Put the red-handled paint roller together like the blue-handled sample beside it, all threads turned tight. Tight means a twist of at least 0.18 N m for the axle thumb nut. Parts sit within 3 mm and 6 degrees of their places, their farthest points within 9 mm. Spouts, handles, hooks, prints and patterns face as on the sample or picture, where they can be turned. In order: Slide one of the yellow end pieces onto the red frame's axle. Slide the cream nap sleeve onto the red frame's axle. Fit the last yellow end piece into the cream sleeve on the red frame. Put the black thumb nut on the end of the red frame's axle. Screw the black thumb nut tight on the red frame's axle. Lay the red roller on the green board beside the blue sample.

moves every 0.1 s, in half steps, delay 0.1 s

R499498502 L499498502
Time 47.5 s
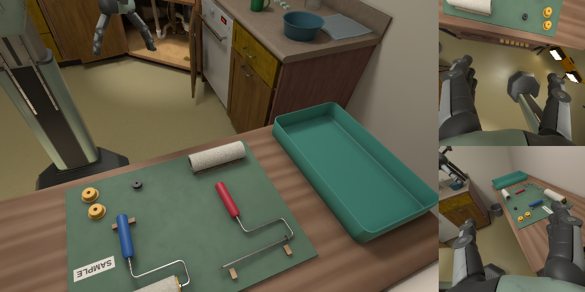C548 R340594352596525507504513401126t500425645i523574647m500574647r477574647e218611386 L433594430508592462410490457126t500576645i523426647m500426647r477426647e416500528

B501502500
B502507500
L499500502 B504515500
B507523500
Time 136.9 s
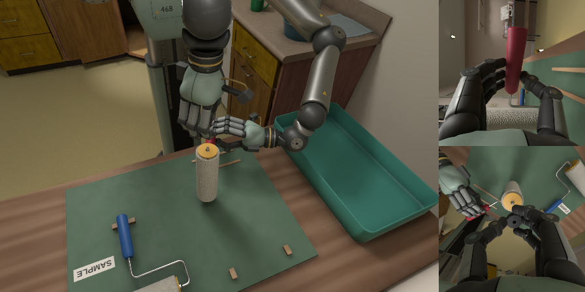C548 R492597354497600500456499410020t500484644i523509644m500522647r477508644e428506387 L497638388401505511505600498021t500522644i523483646m500483646r477483646e587596452

hold
hold
R495500502498500499500
hold
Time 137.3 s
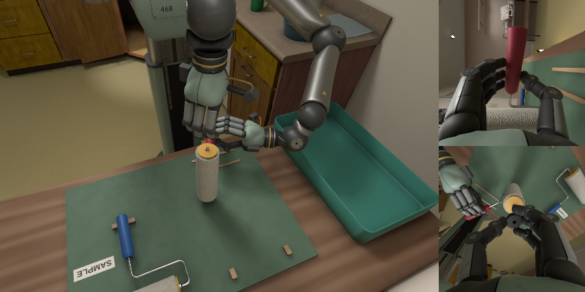C548 R493597353498600500458499409020t500484644i523509644m500522647r477508644e428506386 L497638388401505511505600498021t500522644i523483646m500483646r477483646e587596452

hold
hold
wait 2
R495498502
hold
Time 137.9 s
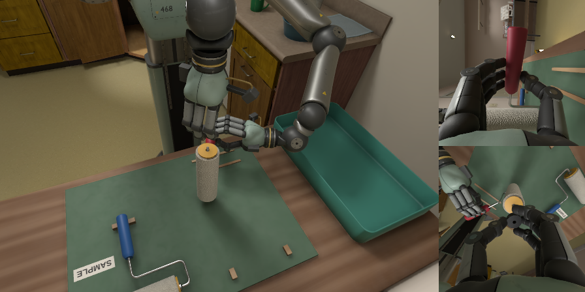C548 R493597353498600499458499409020t500484644i523509644m500522647r477508644e427506386 L497638388401505511505600498021t500522644i523483646m500483646r477483646e587596452

hold
hold
R499502502t500509497i500499500m500482493
R499506502497500501500
R499510502495500502500
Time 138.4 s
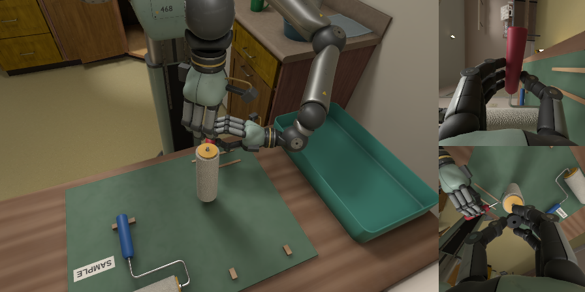C548 R493598353498600499458498409020t500484644i523509644m500522647r477508644e428506386 L497638388401505511505600498021t500522644i523483646m500483646r477483646e587596452

R499510502496500500500
R501510503496500500500
R499508502496500500500
R498510504495500502500
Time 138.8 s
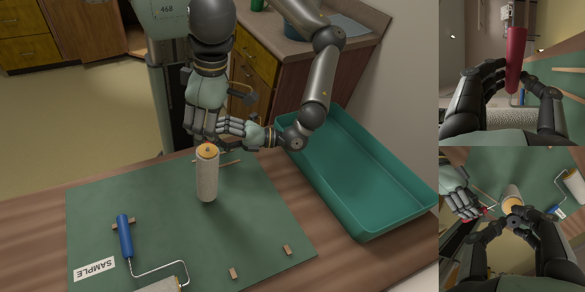C548 R493600353497600496458495409020t500483645i523508644m500521647r477508644e428507386 L497638388401505511505600498021t500522644i523483646m500483646r477483646e587596452

R499510502493500501500
R499510502
R499510502496500500500
R499510502496500500500
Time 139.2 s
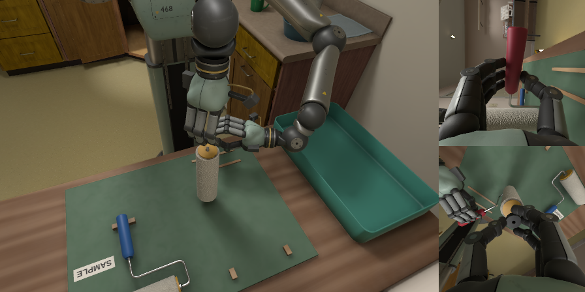C548 R493603353496600492458491410020t500483645i523508644m500521647r477508644e429507386 L497638388401505511505600498021t500522644i523483646m500483646r477483646e587596452

R499510502495500502500
R499510502495500502500
R498510504496500500500
R499510502
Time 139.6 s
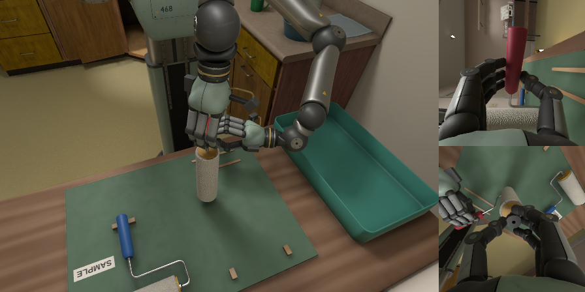C548 R494605353495599488458487410020t500483645i523508644m500521647r477508644e430508386 L497638388401505511505600498021t500522644i523483646m500483646r477483646e587596452

R497510501
R497510501
R497510503
R497510503
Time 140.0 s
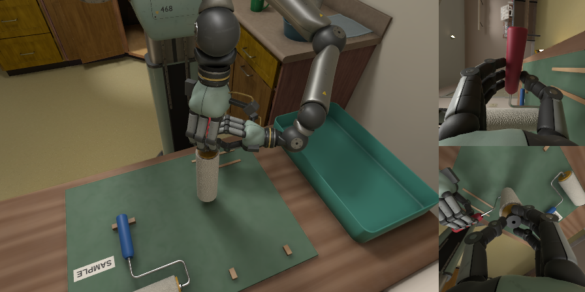C548 R494608353495599488458487410020t500483645i523508644m500521647r477508644e431509385 L497638388401505511505600498021t500522644i523483646m500483646r477483646e587596452

R497510501
R499510502
R497498503
hold
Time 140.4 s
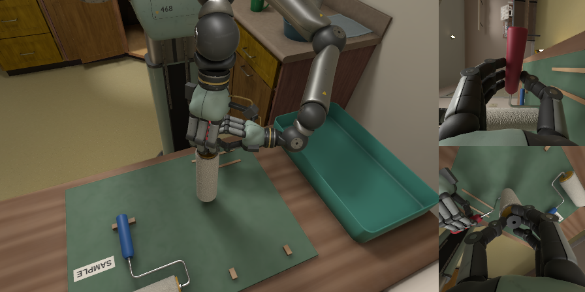C548 R494609353495599488458487410020t500484644i523508644m500522647r477508644e431510384 L497638388401505511505600498021t500522644i523483646m500483646r477483646e587596452

hold
hold
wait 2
R499498502500502500500
R499500502500518500500
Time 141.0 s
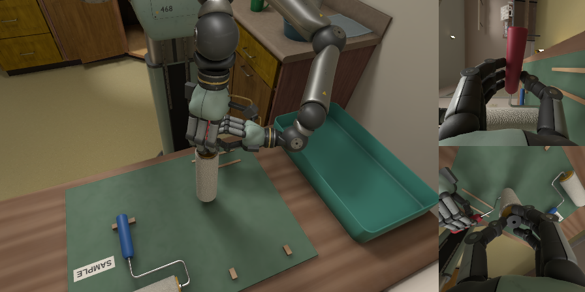C548 R494609353495599488458487410020t500484644i523508644m500522647r477508644e431510384 L497638388401505511505600498021t500522644i523483646m500483646r477483646e587596452

R499500502500542500500
R500502500500564500500
R500502500498580499500
R500500500498590499500
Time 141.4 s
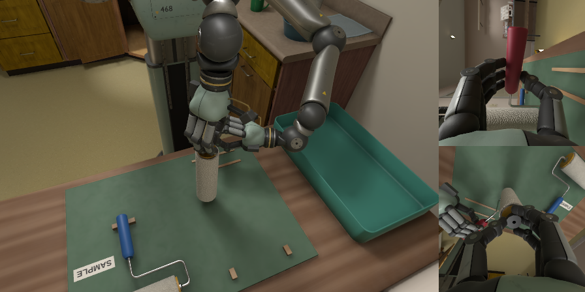C548 R494609353492599491429487431020t500484644i523508644m500522647r477508644e434513383 L497638388401505511505600498021t500522644i523483646m500483646r477483646e587596452

R500500500501592498500
R500502500501590498500
R498502499500590500500
R497502501500590500500
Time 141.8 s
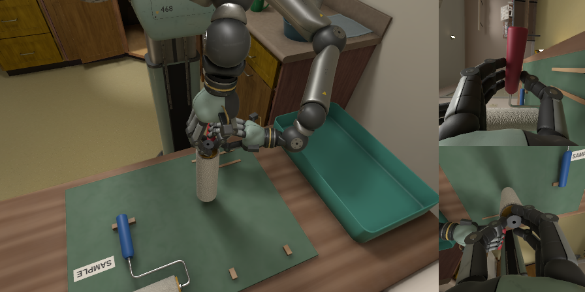C548 R494609352489599498401488491020t500484644i523508644m500522647r477508644e436519380 L497638388401505511505600498021t500522644i523483646m500483646r477483646e587596452

R496502500500590500500
R496502500500590500500
R496502500498590499500
R494500500499590497500
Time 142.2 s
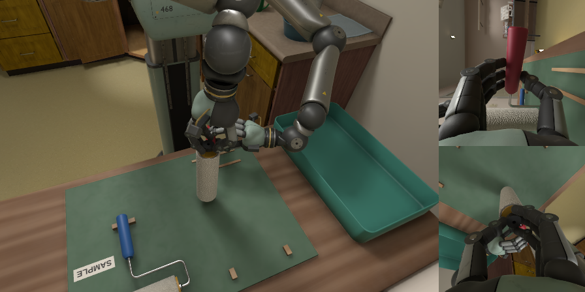C548 R494609351490599505417489555020t500484644i523508644m500522647r477508644e435524378 L497638388401505511505600498021t500522644i523483646m500483646r477483646e587596452

R493500501501590498500
R493502501501592498500
R494502504500590500500 L497498501
R494502504500590500500
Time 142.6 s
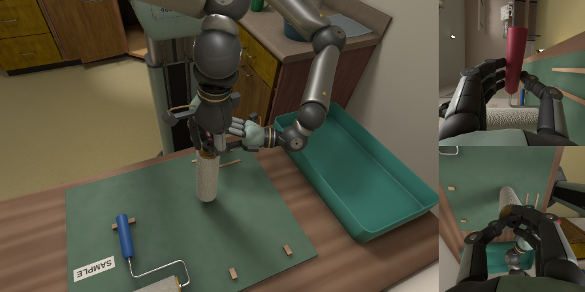C548 R493609351497600509470490595020t500484645i523508644m500522647r477508644e429528375 L497638388401505511505600498021t500522644i523483646m500483646r477483646e587596452

R496500505501588498500
R494500504501588498500
R494502504501590498500
R496502505501590498500
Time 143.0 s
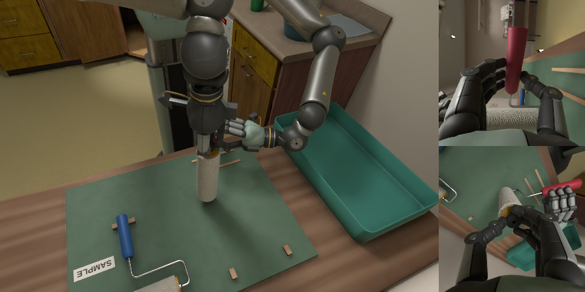C548 R493609351504600509536490593020t500484645i523508644m500522647r477508644e422532372 L497638388401505511505600498021t500522644i523483646m500483646r477483646e587596452

R495500507501590498500
R495502507501590498500
R498502506501590498500
R498500506501590498500
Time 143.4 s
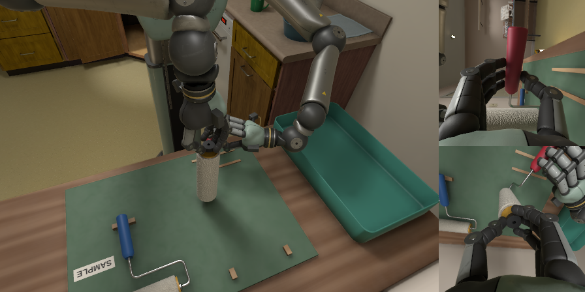C548 R492609352510599504586489550020t500484644i523508644m500522647r477508644e416536371 L497638388401505511505600498021t500522644i523483646m500483646r477483646e587596452

R500500506501590498500
R500500506501590498500
R500500506501590498500
R500502506498590499500
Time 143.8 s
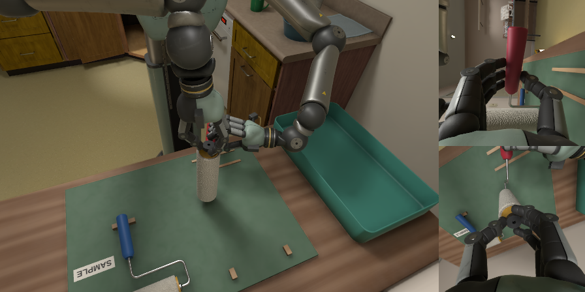C548 R492609352512599497598488485020t500484644i523508644m500522647r477508644e414537371 L497638388401505511505600498021t500522644i523483646m500483646r477483646e587596452

R500500506498590499500
R500500504499590497500
R500500504501590498500
R501500503501592498500
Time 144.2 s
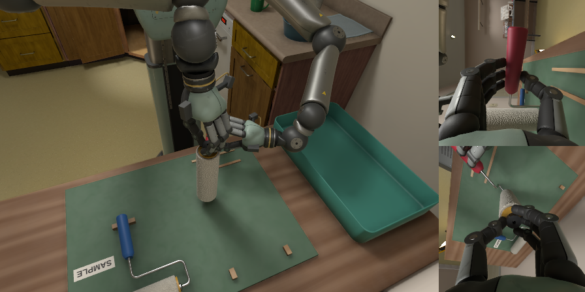C548 R493609353508599490567487427020t500484644i523508644m500522647r477508644e416534371 L497638388401505511505600498021t500522644i523483646m500483646r477483646e587596452

R503500503498578499500
R501500503498562499500
R499500502500538500500
hold
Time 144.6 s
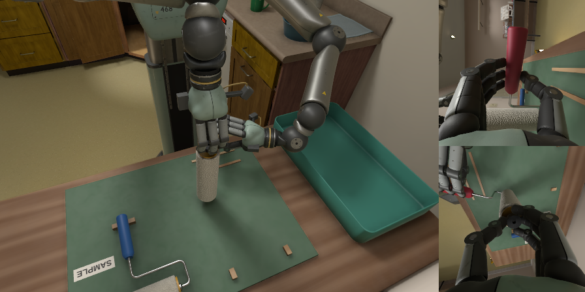C548 R493609353503599487521487403020t500484644i523508644m500522647r477508644e421531373 L497638388401505511505600498021t500522644i523483646m500483646r477483646e587596452

R497500501500502500500
hold
Rt500509497r500499500e503492503
Rt500504499m500491498
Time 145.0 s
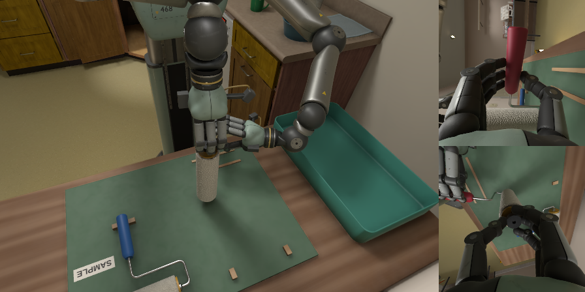C548 R493609353502599487518487402020t500484644i523508644m500522647r477508644e421530373 L497638388401505511505600498021t500522644i523483646m500483646r477483646e587596452

R499498502500496500500t500499500m500500501r500501500e503490503
Ri500501500m500501500e500486504
R497498503498494499500t500499500r500502500e500486504
R497496503500490500500t500499500i500502500m500500499r500502500e501482507
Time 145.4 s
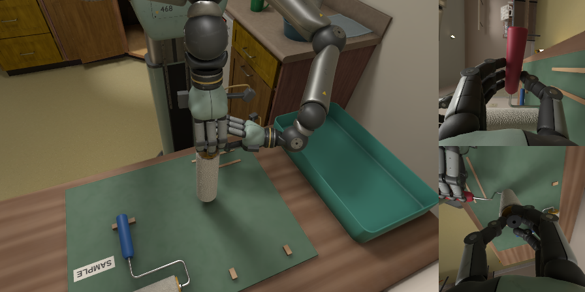C548 R493609353502599487520487403023t500482645i523509644m500524647r477509644e421527374 L497638388401505511505600498021t500522644i523483646m500483646r477483646e586596452

R498494499504486500500t500498500i500503500m500501499r500503500e506476511 Lt500469484i500517493
R499494497507466503500t500494500i500507501m500505500r500507501e510464517
R499496497507438503500t500490500i500513502m500508500r500513502e510464517
R496496498507414505500t500488500i500515502m500509500r500515502
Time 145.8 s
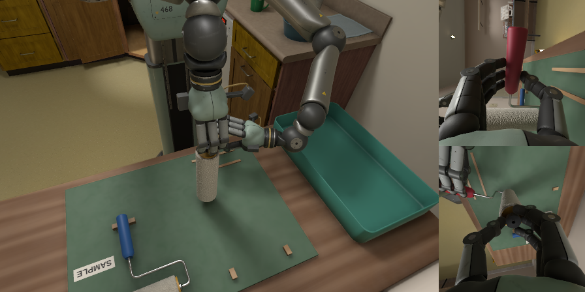C548 R493608353503600491539491408029t500479645i523513644m500526647r477513644e421520377 L497638388401505511505600498021t500522644i523483646m500483646r477483646e587596452

R496498498506396507500t500492500i500512502m500505500r500512502
R498498499505388504500i500508501m500501500e515484511
R497498501501388503500m500498500r500504501
R497498501499386502500r500502500
